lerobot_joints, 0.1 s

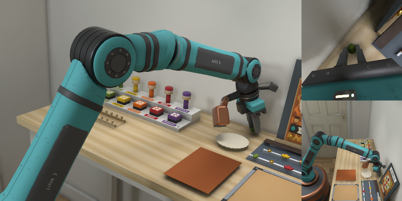R joints 16 26 81 -9 55 -154, 930 -283 824, 26 -21 -94, -62 -78 0, 25. Base. Camera -275 -630 1380, 78 51 -37, 56 -83 5
{"j1.pos": 16.3, "j2.pos": 26.1, "j3.pos": 80.5, "j4.pos": -8.7, "j5.pos": 55.3, "j6.pos": -153.9, "grip.pos": 22, "forward.pos": 0.0, "left.pos": 0.0, "turn_left.pos": 0.0}

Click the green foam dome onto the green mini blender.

{"j1.pos": 14.3, "j2.pos": 24.3, "j3.pos": 79.4, "j4.pos": -8.9, "j5.pos": 58.4, "j6.pos": -152.8, "grip.pos": 19, "forward.pos": 0.0, "left.pos": 0.0, "turn_left.pos": 0.0}
